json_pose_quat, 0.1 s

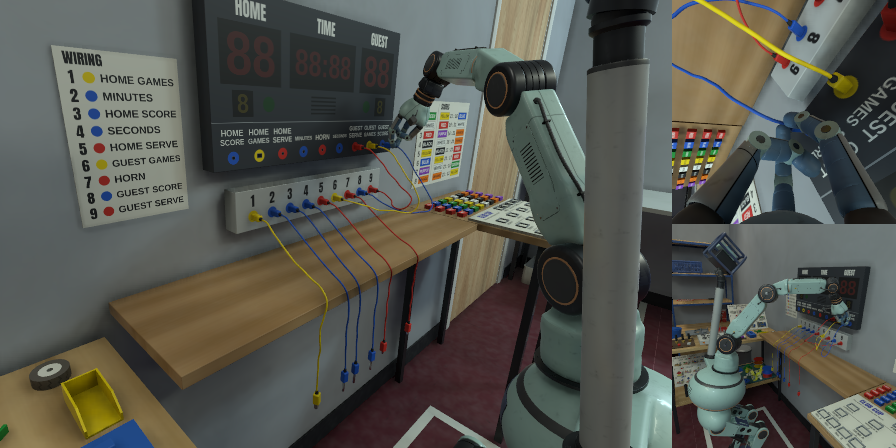R 565 -312 1134, 48 -1 -88, 88 0 48, 15, tips 0 28 101, 8 3 147, -8 3 147. Base. Camera -92 719 1262, 62 -72 -32, -74 -67 5
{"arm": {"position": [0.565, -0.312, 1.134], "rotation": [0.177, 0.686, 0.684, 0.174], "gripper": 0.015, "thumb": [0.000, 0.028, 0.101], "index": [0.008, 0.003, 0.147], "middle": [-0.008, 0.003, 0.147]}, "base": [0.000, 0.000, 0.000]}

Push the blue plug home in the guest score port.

{"arm": {"position": [0.567, -0.312, 1.132], "rotation": [0.176, 0.686, 0.684, 0.173], "gripper": 0.011, "thumb": [0.000, 0.028, 0.100], "index": [-0.007, -0.001, 0.139], "middle": [0.007, -0.002, 0.139]}}
